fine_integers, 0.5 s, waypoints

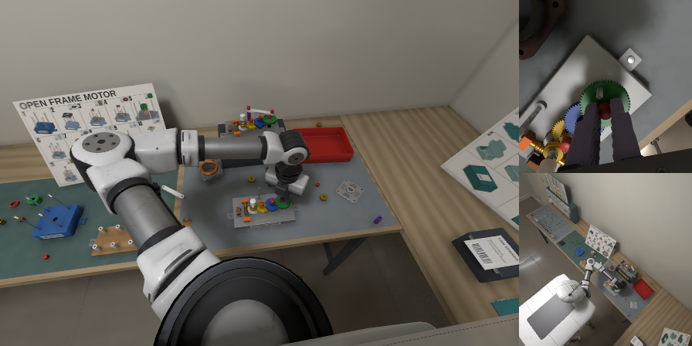R 585 -139 80, 0 0 -100, -58 -81 0, 12. Base. Head -9 52. Camera 244 -11 665, 61 -9 -79, -15 -99 0
58471,-13871,8049,29877,-9610,20,1182,0,0,0,-1495,9091

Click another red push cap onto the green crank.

58451,-13942,6832,29872,-9604,18,0,-11,4,1,-1509,9091
